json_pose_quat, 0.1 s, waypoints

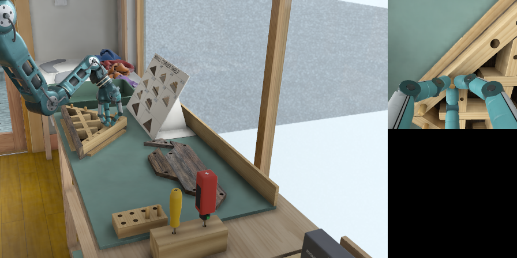R 453 218 79, 0 -2 -100, -86 51 -1, 5, tips 0 -11 152, 10 6 152, -8 5 151. Base. Camera 99 -1331 725, 39 83 -39, 91 -41 4
{"arm": {"position": [0.453, 0.218, 0.079], "rotation": [0.007, 0.494, -0.869, 0.007], "gripper": 0.005, "thumb": [0.000, -0.011, 0.152], "index": [0.010, 0.006, 0.152], "middle": [-0.008, 0.005, 0.151]}, "base": [0.000, 0.000, 0.000]}

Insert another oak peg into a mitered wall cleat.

{"arm": {"position": [0.453, 0.218, 0.077], "rotation": [0.010, 0.494, -0.869, 0.007], "gripper": 0.017, "thumb": [0.001, 0.011, 0.138], "index": [-0.017, -0.014, 0.128], "middle": [0.016, -0.009, 0.134]}, "base": [0.000, 0.000, 0.001]}
